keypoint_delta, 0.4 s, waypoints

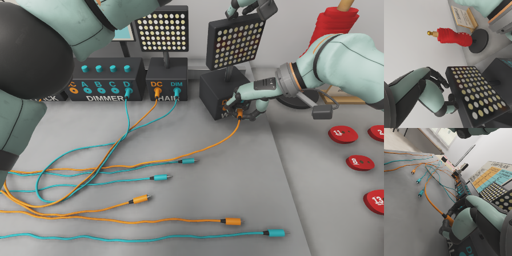R 106 324 281, -19 98 -2, -95 -19 24, 1, tips 15 30 89, 16 47 91, 6 38 53. L 93 157 412, -36 82 45, -78 0 -62, 9, tips 15 -24 91, 15 -54 92, 6 -36 62. Base. Head 0 34. Camera 1202, 0 79 61, 100 0 0

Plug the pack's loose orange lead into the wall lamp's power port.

R502504514484498494494497476t503518489i504482487m500500500 L499505500498501497505501502t500500500i500500500m500500500 B500500500 E499499
